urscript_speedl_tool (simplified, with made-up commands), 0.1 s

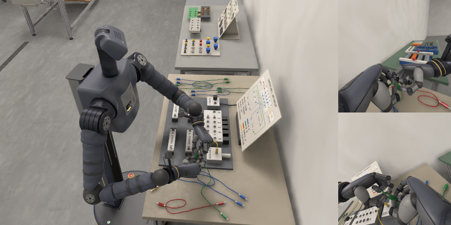R 88 1047 866, 34 30 89, 93 -1 -36, 2, tips 17 34 106, 18 57 109, 7 45 63, -10 43 56, -22 42 51. L 90 1034 867, -27 82 -50, -64 24 73, 0, tips 17 -37 105, 18 -56 109, 7 -45 63, -10 -42 56, -22 -41 51. Base. Camera 1250, -3 66 75, 100 4 0

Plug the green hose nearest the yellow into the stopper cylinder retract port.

right: speedl(in_tool([0.000, 0.000, 0.000, 0.00, 0.00, 0.00]), a=5)
right: rq_move(245)
right: set_thumb([0.000, -0.021, 0.001])
right: set_index([0.000, 0.020, 0.001])
right: set_middle([0.000, 0.000, 0.000])
right: set_ring([0.000, 0.000, 0.000])
right: set_little([0.000, 0.000, 0.000])
left: speedl(in_tool([0.000, 0.000, 0.000, 0.00, 0.00, 0.00]), a=5)
left: rq_move(254)
left: set_thumb([0.000, 0.000, 0.000])
left: set_index([0.000, 0.000, 0.000])
left: set_middle([0.000, 0.000, 0.000])
left: set_ring([0.000, 0.000, 0.000])
left: set_little([0.000, 0.000, 0.000])
set_base([0.000, 0.000, 0.00])
